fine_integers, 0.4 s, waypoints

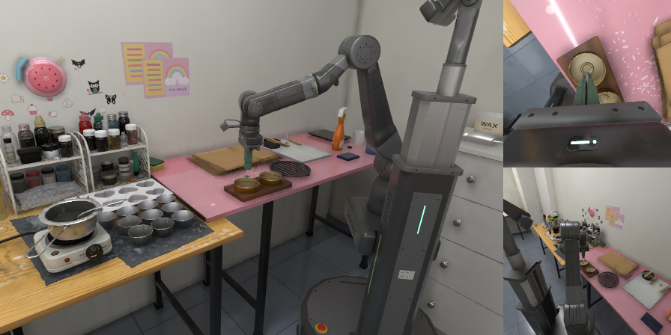R -6 532 886, 1 0 -100, 93 37 0, 2. Base. Camera -1077 441 1292, 93 7 -36, 9 -99 5
-591,53216,88623,17572,25951,-6,174,0,0,0

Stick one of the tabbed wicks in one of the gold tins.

-753,53251,88273,17593,25955,-8,276,7,4,1
